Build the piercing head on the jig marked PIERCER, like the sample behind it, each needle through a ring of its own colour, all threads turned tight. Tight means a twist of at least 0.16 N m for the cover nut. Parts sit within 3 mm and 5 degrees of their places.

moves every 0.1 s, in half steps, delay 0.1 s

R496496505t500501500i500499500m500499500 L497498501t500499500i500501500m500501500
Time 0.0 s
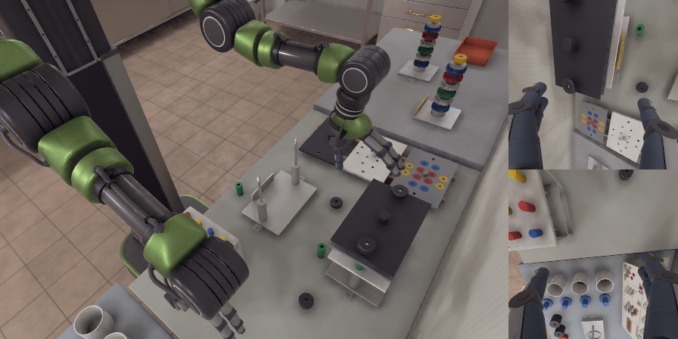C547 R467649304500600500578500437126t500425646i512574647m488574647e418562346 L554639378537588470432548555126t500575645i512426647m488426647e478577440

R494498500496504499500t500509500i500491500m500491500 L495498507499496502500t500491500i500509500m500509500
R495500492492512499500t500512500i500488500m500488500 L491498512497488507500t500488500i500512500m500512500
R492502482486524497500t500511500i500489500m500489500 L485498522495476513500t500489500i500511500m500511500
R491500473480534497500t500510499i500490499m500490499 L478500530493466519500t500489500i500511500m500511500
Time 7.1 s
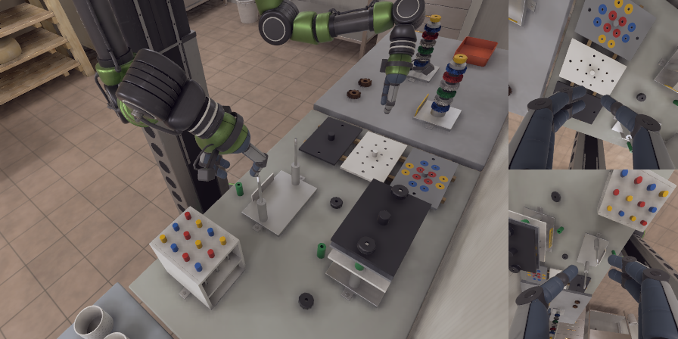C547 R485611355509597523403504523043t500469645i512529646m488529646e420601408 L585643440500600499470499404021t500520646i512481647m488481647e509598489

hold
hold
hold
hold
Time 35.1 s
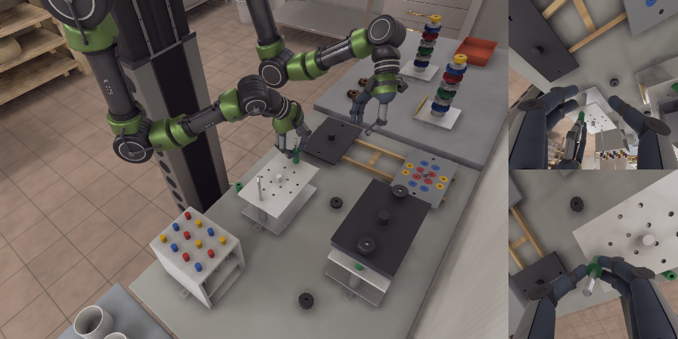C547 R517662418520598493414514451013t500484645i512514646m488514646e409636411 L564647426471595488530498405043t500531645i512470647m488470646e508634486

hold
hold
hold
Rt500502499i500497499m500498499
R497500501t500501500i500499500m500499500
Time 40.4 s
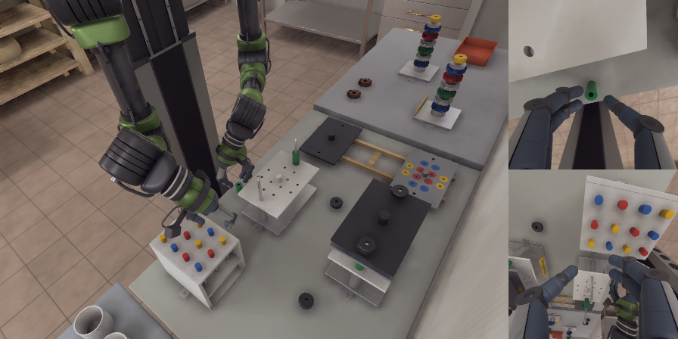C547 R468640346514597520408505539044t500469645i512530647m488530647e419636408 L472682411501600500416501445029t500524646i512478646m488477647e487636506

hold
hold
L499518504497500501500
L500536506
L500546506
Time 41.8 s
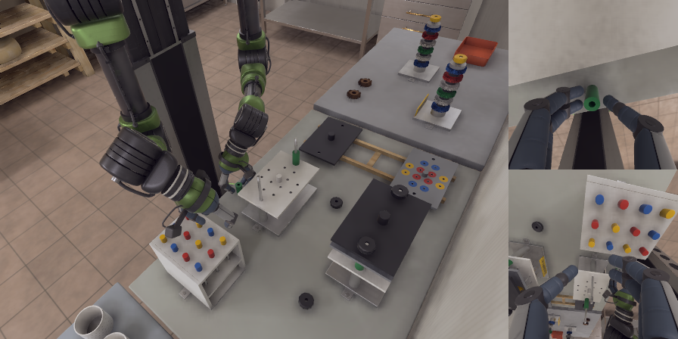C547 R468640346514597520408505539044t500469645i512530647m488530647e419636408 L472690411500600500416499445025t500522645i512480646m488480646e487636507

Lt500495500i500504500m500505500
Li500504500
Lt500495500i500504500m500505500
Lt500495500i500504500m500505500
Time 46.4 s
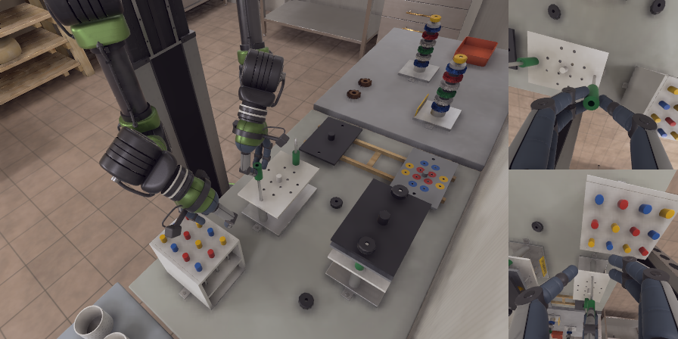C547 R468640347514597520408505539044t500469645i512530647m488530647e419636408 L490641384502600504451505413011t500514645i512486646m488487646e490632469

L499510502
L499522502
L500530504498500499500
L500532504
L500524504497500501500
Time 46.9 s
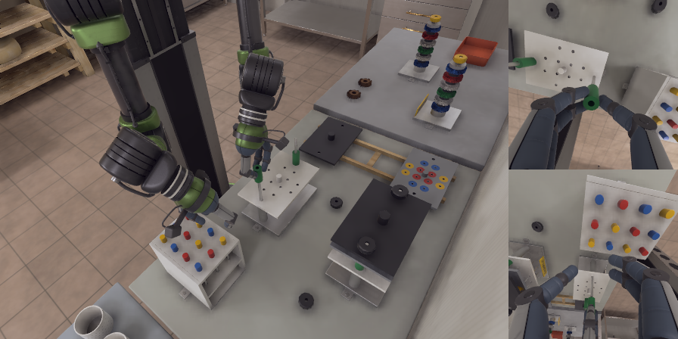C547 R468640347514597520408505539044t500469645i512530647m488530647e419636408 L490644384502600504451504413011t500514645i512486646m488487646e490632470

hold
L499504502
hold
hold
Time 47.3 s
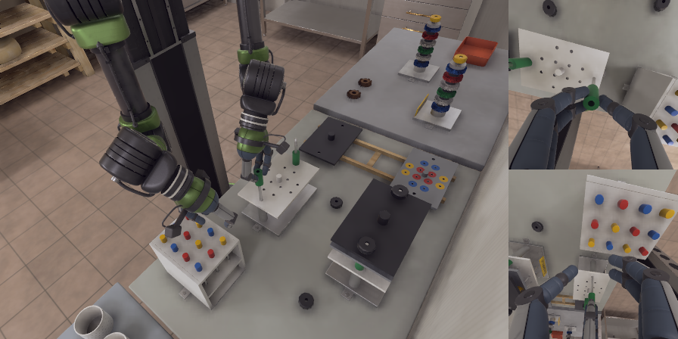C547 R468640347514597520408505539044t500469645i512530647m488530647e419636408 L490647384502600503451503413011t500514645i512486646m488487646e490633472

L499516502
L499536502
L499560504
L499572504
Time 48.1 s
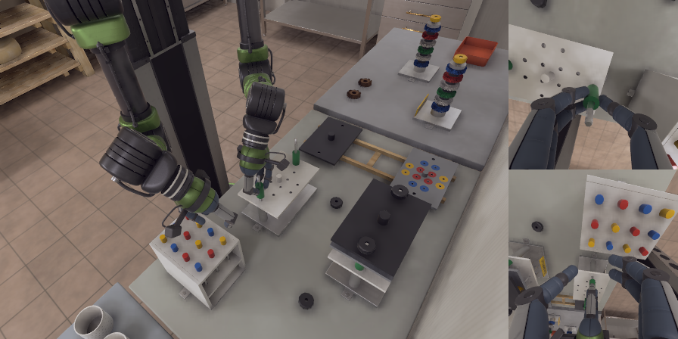C547 R468640347514597520408505539044t500469645i512530647m488530647e419636408 L490661384502600503451504413011t500514645i512486646m488487646e489634477

L499520502
hold
hold
hold
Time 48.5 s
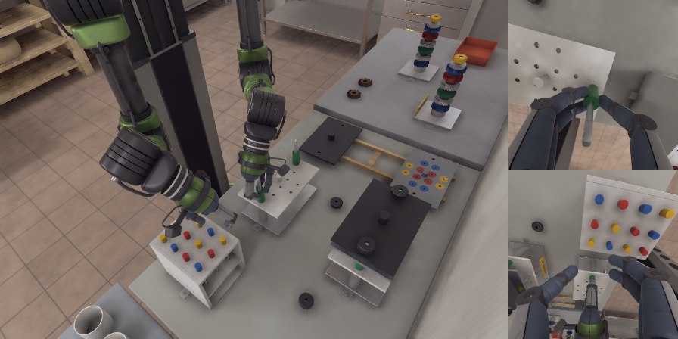C547 R468640347514597520408505539044t500469645i512530647m488530647e419636408 L490664384502600503451503413011t500514645i512486646m488487646e489635479

hold
Lt500494498i500505498m500506498
Lt500498499i500502499m500502499
Lt500501500i500499500m500499500
L499500502t500502500i500498500m500498500
Lt500503500i500497500m500497500
Lt500504500i500496500m500496500
Lt500505500i500495500m500494500
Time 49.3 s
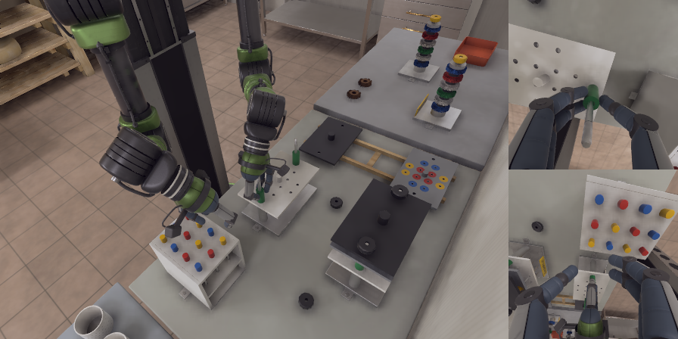C547 R468640347514597520408505539044t500469645i512530647m488530647e419636408 L490664384502600503451503413017t500517645i512483646m488484646e489635479

hold
Lm500497500
Li500499501
Lt500501501
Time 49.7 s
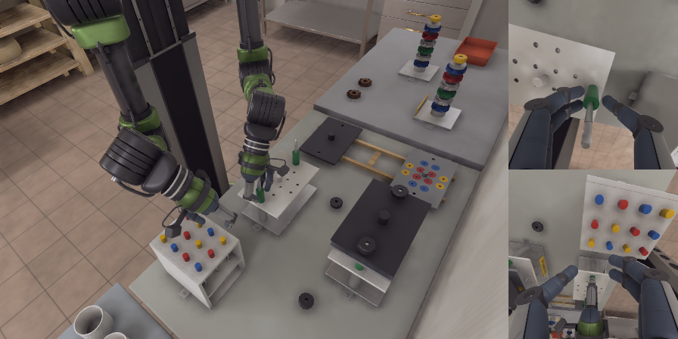C547 R468640347514597520408505539044t500469645i512530647m488530647e419636408 L490665384502600503451503413027t500523646i512478647m488479646e489635479

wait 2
L501496503
L501488503
L499466504
L499438504
L499404504
L501382503t500497500i500503500m500502501
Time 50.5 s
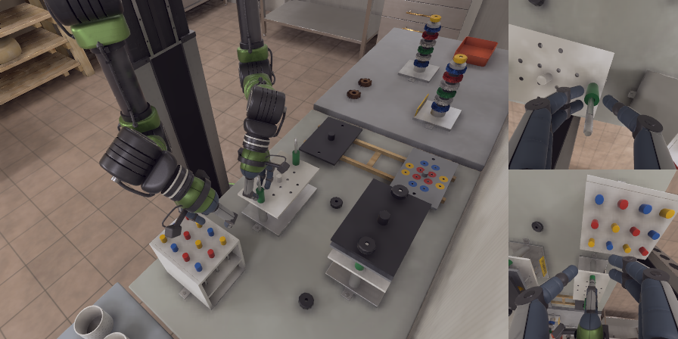C547 R468640347514597520408505539044t500469645i512530647m488530647e419636408 L490659384502600503451503413027t500523646i512479647m488479646e489634477

L515390506500498500500t500496499i500503499m500502500
L534416513500496500500t500498500i500502500m500502500
L569460522500494500500
L600496529500492500500m500501500
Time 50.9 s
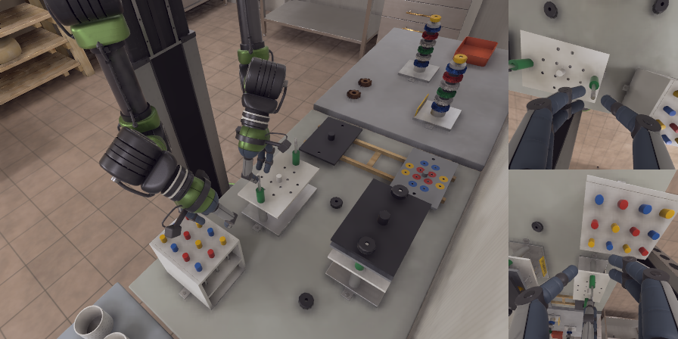C547 R468640346514597520408505539044t500469645i512530647m488530647e419636408 L493643384501600503452503412022t500520645i512481647m488480647e491633471

L626522535500490500500
L637534539500488500500
L643538539498488499500
L643540541498488499500
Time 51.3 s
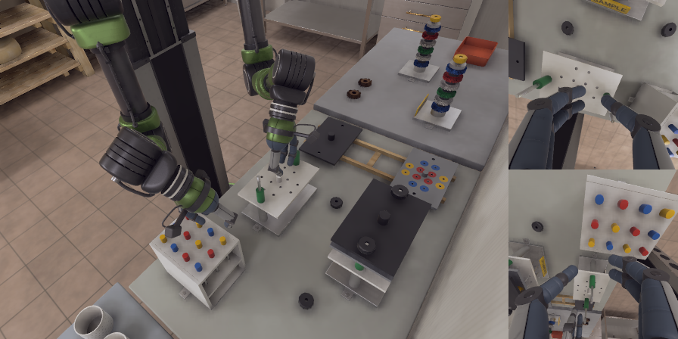C547 R468640347514597520408505539044t500469645i512530647m488530647e419636408 L509645388501600502456503410022t500520646i512481647m488481647e495633474

L645542542498488499500
L645542542498488499500
L645540540498488499500
L643540539499488497500
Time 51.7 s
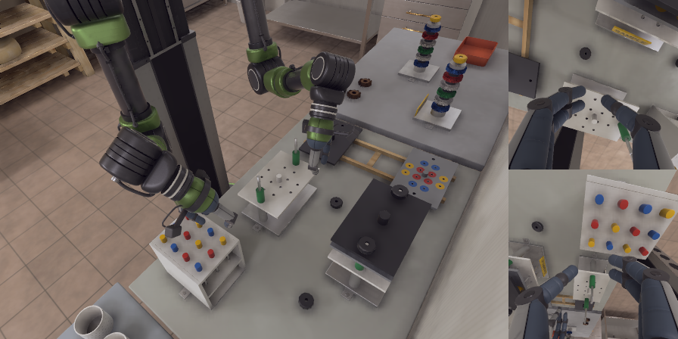C547 R468640347514597520408505539044t500469645i512530647m488530647e419636408 L532652394500600502462502408022t500520646i512481647m488481647e499633477

L643540539501488498500
L643540539501488498500
L645540540498488499500
L645540540498488499500
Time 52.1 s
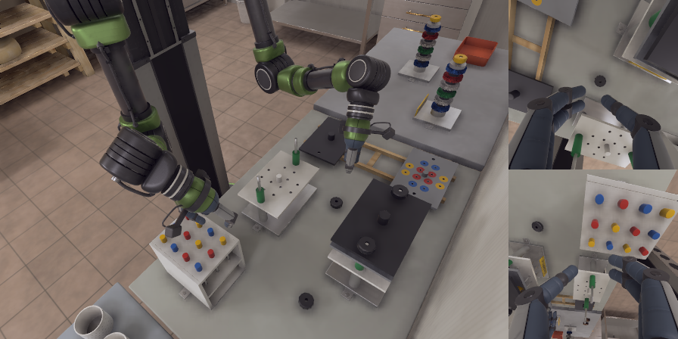C547 R468640347514597520408505539044t500469645i512530647m488530647e419636408 L554658400500600502468502405022t500520646i512481647m488481647e506632476

L645540540498488499500
L643540539498488499500
L643540539499488497500
L643540539499488497500
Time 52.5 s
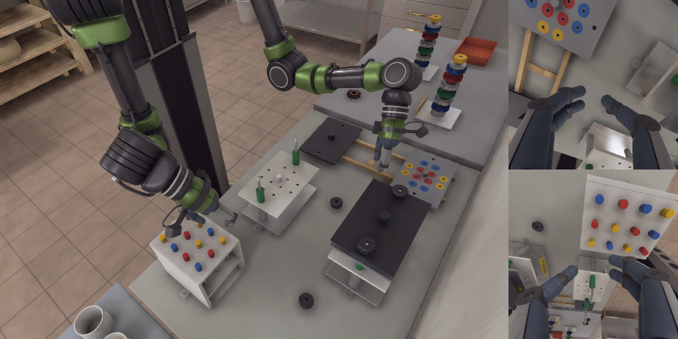C547 R468640347514597520408505539044t500469645i512530647m488530647e419636408 L577665405500600501474501403022t500520646i512481647m488481647e516629474

L643538539499488497500
L641540541500488500500
L631544537500490500500
L614550532500492500500
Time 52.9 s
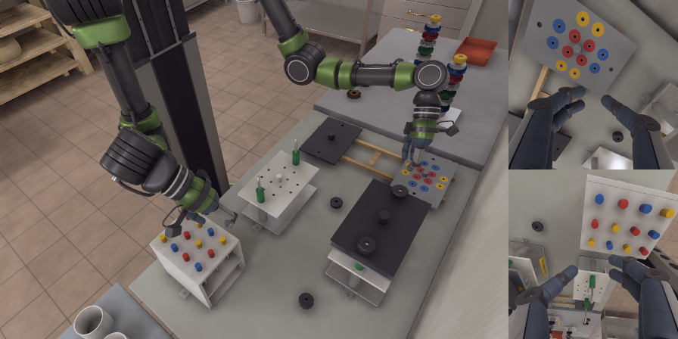C547 R468640347514597520408505539044t500469645i512530647m488530647e419636408 L600671411500600500480500402022t500520646i512481647m488481647e530623472

L579558523499494497500
L544560514
L516546508
L503526503
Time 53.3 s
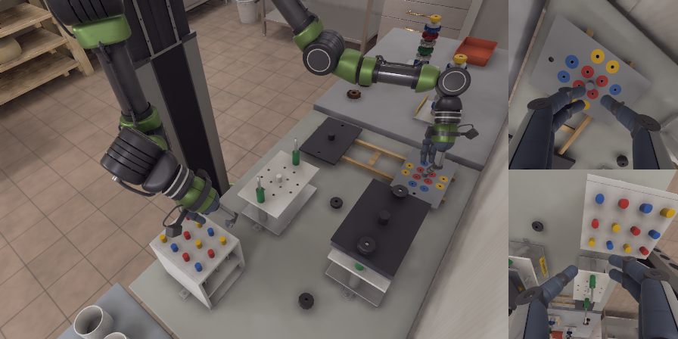C547 R469640347514597520408505539044t500469645i512530647m488530647e419636408 L615682415499600500484500401022t500520646i512481647m488481647e542614470

hold
hold
hold
hold
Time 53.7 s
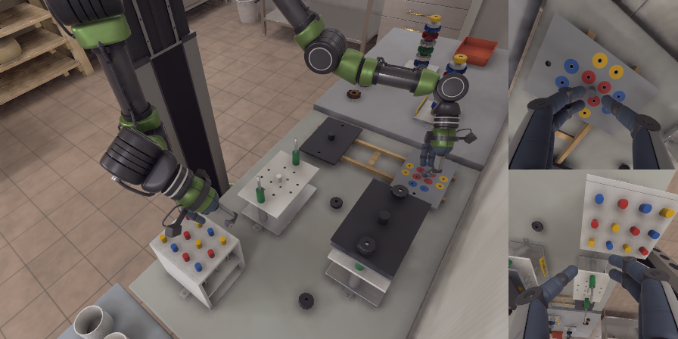C547 R468640347514597520408505539044t500469645i512530647m488530647e419636408 L616684415500600500484500401022t500520646i512481647m488481647e542614470

hold
hold
L498496499
hold
L498496499
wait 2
L497516501
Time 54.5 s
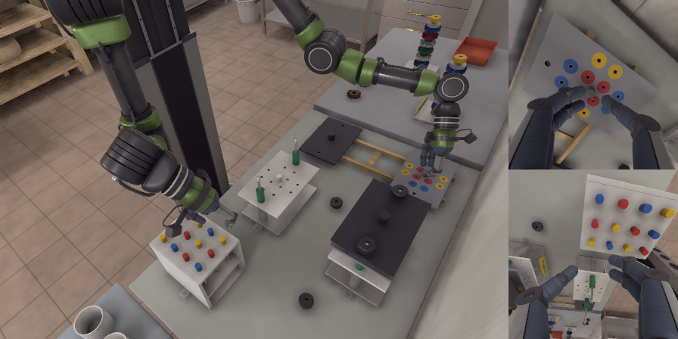C547 R469640347514597520408505539044t500469645i512530647m488530647e419636408 L616684415500600500484500401022t500520646i512481647m488481647e542614470

L497532503
L497540503
L499536502
L499522502
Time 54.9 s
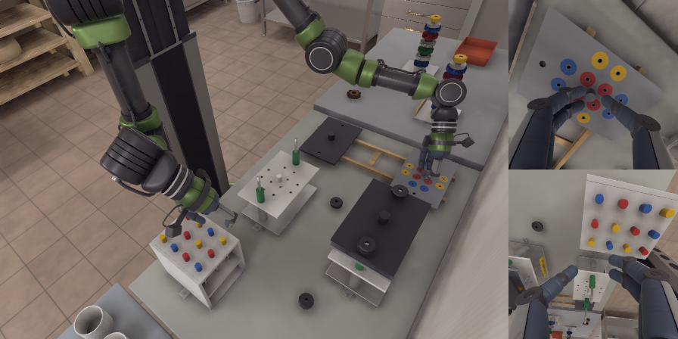C547 R469640347514597520408505539044t500469645i512530647m488530647e419636408 L615689415500600500484500401022t500520646i512481647m488481647e543613470

L499510502500500500500
L497502501
hold
hold
Lt500497500i500504500m500504500
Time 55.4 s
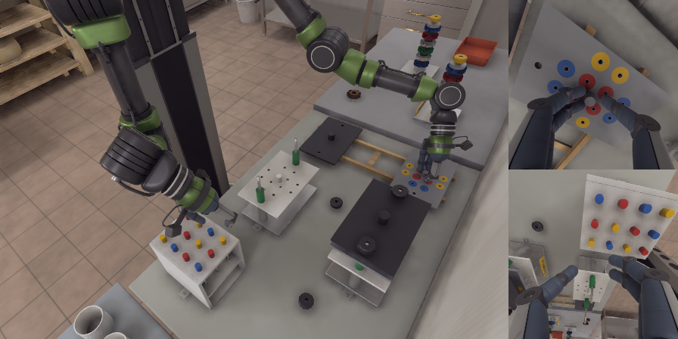C547 R468640347514597520408505539044t500469645i512530647m488530647e419636408 L616690415500600500484500401022t500520646i512481647m488481647e543613470

Lt500494498i500505499m500504499
Lt500488496i500509497m500509497
Lt500484493i500512495m500512495
Li500510496m500510496
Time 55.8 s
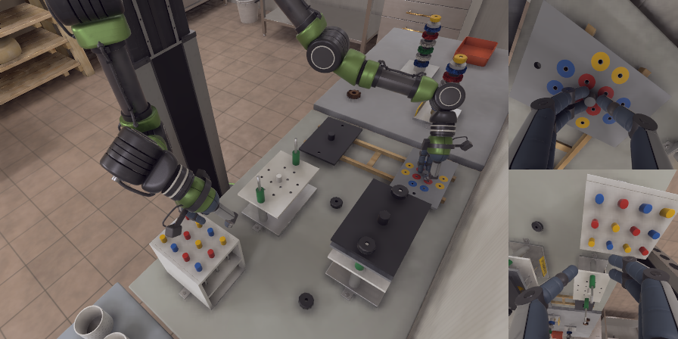C547 R469640347514597520408505539044t500469645i512530647m488530647e419636408 L616691415500600500484500401006t500511643i512488645m488488645e543613470

Lt500490496i500509497m500508497
L499496502
hold
L499492502
L497474501m500509497
L494456498
L479450488
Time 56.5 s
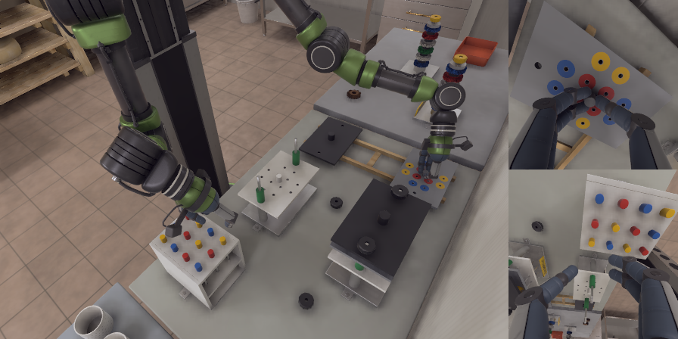C547 R469640347514597520408505539044t500469645i512530647m488530647e419636408 L616690415500600500484500401005t500510643i512489645m488488645e543613470

L461456474
L433476456502500501500
L417494443
L418506441
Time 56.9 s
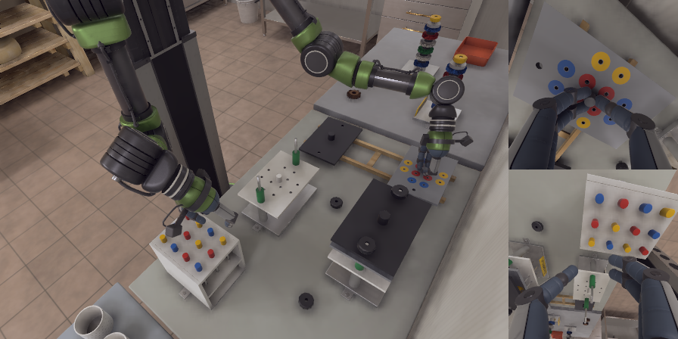C547 R469640347514597520408505539044t500469645i512530647m488530647e419636408 L609683411500600500484500401004t500510643i512489645m488488645e536618469

L431508450
L454506470
hold
hold
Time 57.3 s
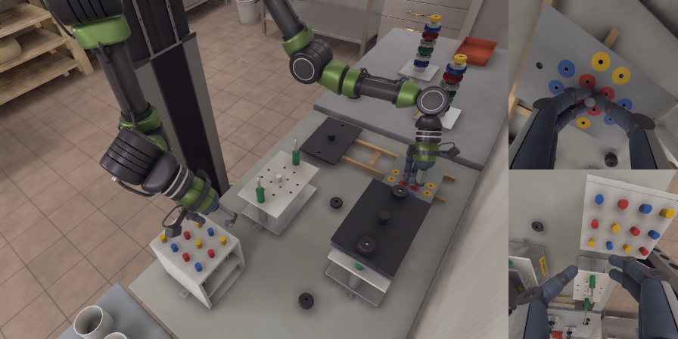C547 R468640347514597520408505539044t500469645i512530647m488530647e419636408 L600685404500600501484501401004t500510643i512489645m488488645e531621468

hold
hold
hold
R497492501e501492498 L497490501e503490497
R497480501e501482498 L499478502e503478497
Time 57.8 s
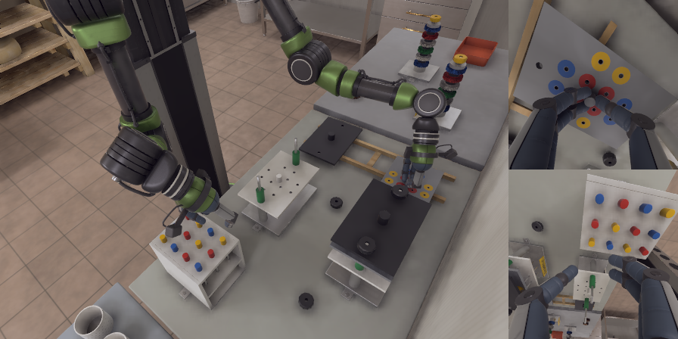C547 R469640347514597520408505539044t500469645i512530647m488530647e419636408 L599685403500600501484501401004t500510643i512489645m488488645e530621468

R499464502e501466498 L499462502e503462497
R499450502e501452496 L499446502e503450497
R499436502e503444493 L499432502e503442499
R497428501e504440489 L497426501e501440498
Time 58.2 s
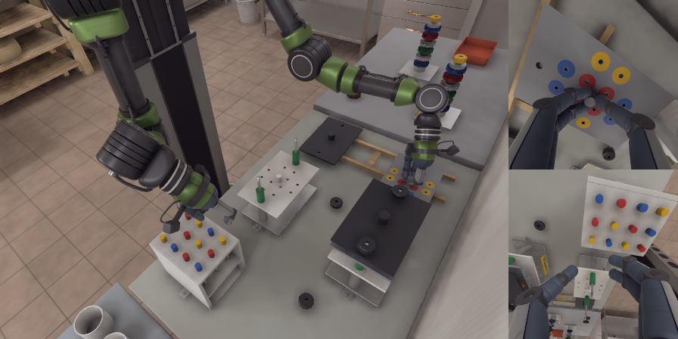C547 R469635347514597520408505539044t500469645i512530647m488530647e419632408 L599681403500600501484501401004t500510643i512489645m488488645e530617468

R497430501e504440491 L497430501e501440498
R497436501e502442494 L497436501e503440497
R497440501e501442496 L497438501e503440497
R499442502e501442498 L497440501e503440497
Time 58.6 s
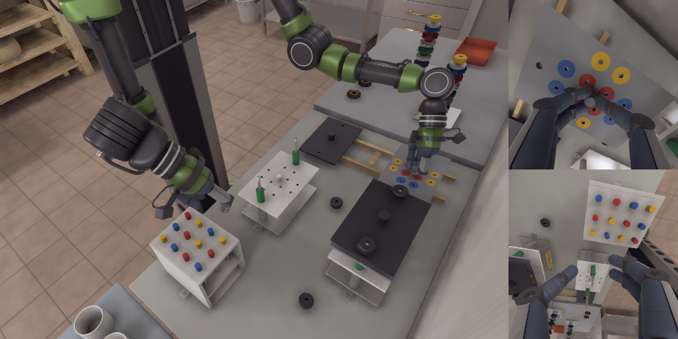C547 R469624347514597520408505539044t500469645i512530647m488530647e419621407 L599669403500600501484501401004t500510643i512489645m488488645e530606468

R499442502e501442498 L499438502e503440497
R499442504e501442498 L499440502e503440497
R497444503e500442500 L499442502e503440497
R497444503e500442500 L497442501e503440497
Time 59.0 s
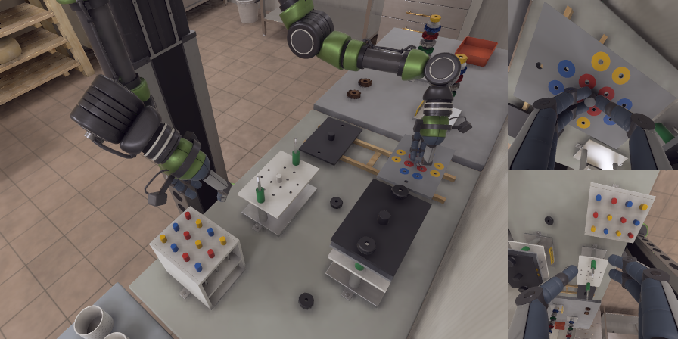C547 R469616347514597520408505539044t500469645i512530647m488530647e419614407 L599661403500600501484501401004t500510643i512489645m488488645e530599468

R497442501e501442498 L497440501e503440497
R497442501e501442498 L497440501e503440497
R497446501e500442500 L497444501e503440497
R497454501e498442506 L499454502e503440497
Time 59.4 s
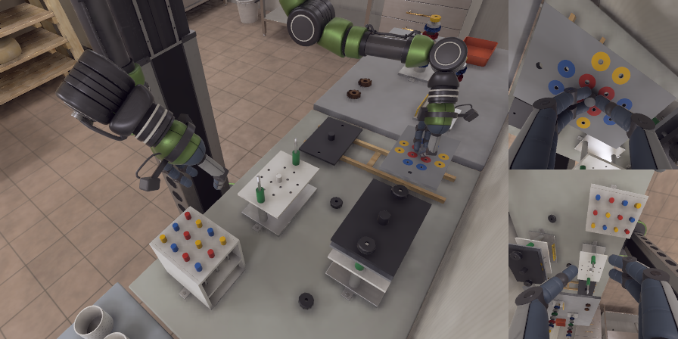C547 R469607347514597520408505539044t500469645i512530647m488530647e419605407 L599652403500600501484501401004t500510643i512489645m488488645e530590468

R499468502e498456506 L499466502e503454497
hold
hold
hold
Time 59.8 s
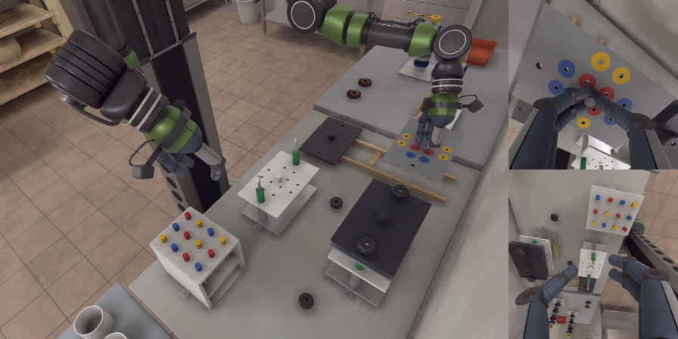C547 R469601347514597520408505539044t500469645i512530647m488530647e419598408 L599647403500600501484501401004t500510643i512489645m488488645e530582468

R497498501
L497496501
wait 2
B497501500
B488504500
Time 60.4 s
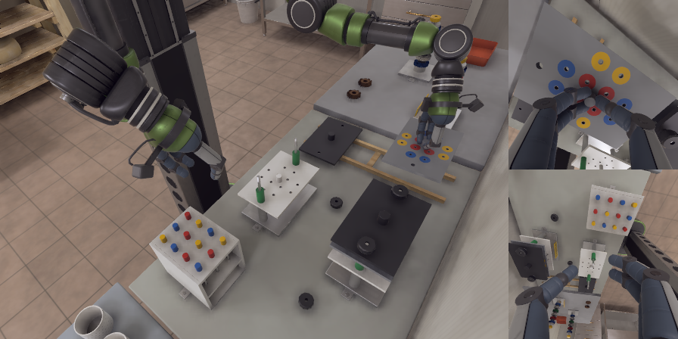C547 R468601347514597520408505539044t500469645i512530647m488530647e419598408 L599647403500600501484501401004t500510643i512489645m488488645e530582469

B474509500
B461514500
B451518500
B444521500
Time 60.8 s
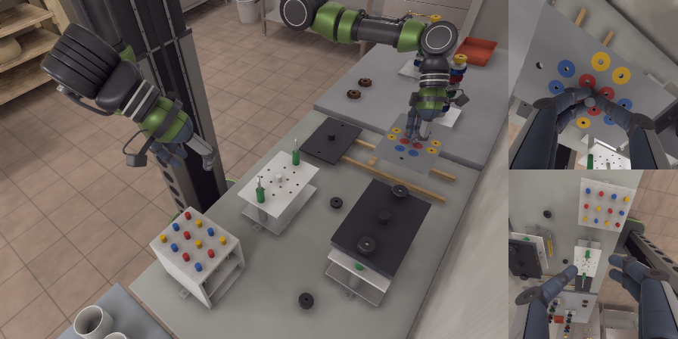C547 R462602356514597521408505539044t500469645i512530647m488530647e414598417 L593647412500600501484501401004t500510643i512489645m488488645e524583477

B440522500
B441522499
B446520499
B454517500
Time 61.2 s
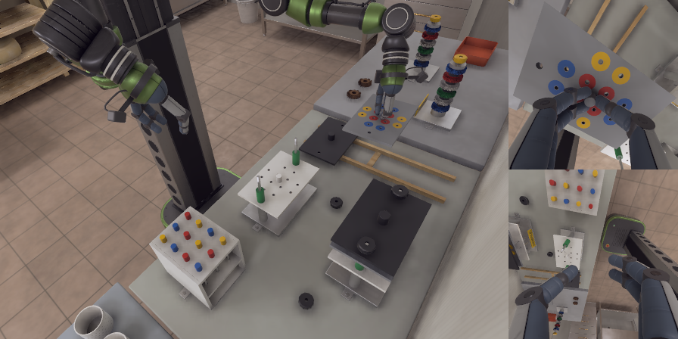C547 R446601384514597520408505540044t500469645i512530647m488530647e397598444 L577646439500600501484501401004t500510643i512489645m488488645e509582504

B464513500
B476509500
B489504500
hold
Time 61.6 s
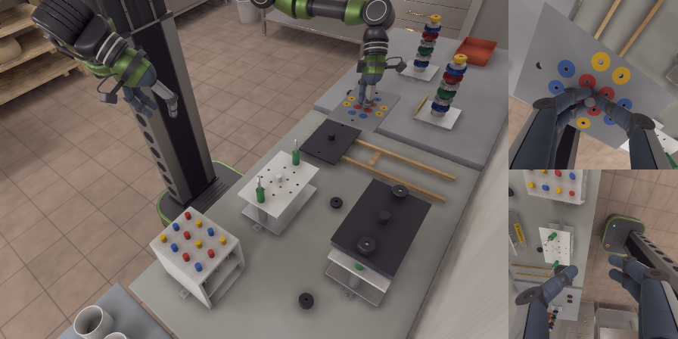C547 R441601394514597520408505539044t500469645i512530647m488530647e392598453 L571646449500600500484500401004t500510643i512489645m488488645e503582513

hold
hold
hold
hold
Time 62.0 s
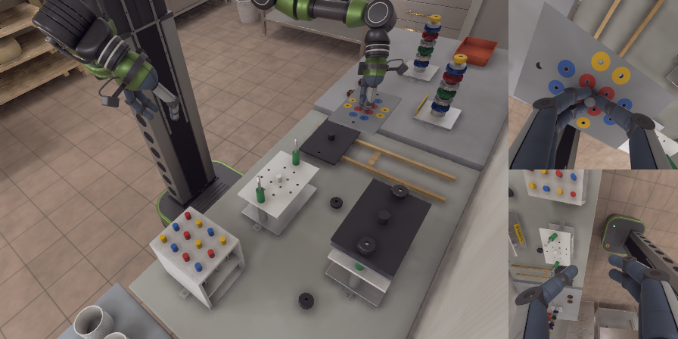C547 R442602391514597521408505539044t500469645i512530647m488530647e392598454 L572647447500600501484501401004t500510643i512489645m488488645e503582514

hold
hold
hold
hold
